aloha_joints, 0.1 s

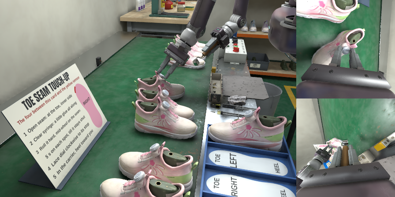R joints 37 40 61 75 -92 -53 -85, 414 -233 128, 49 63 -60, -37 -47 -80, 22. L joints -31 55 39 64 -77 37 12, 522 64 102, 45 41 -80, 89 -8 45, 27. Torso joints 849. Base. Camera 149 1017 512, 38 -81 -46, -91 -42 0
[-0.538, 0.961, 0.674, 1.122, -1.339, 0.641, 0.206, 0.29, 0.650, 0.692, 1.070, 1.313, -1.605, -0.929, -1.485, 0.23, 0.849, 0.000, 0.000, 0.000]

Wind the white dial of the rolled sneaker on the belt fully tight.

[-0.538, 0.972, 0.652, 1.142, -1.348, 0.639, 0.103, 0.21, 0.652, 0.691, 1.069, 1.313, -1.607, -0.932, -1.485, 0.13, 0.849, 0.000, 0.000, 0.000]
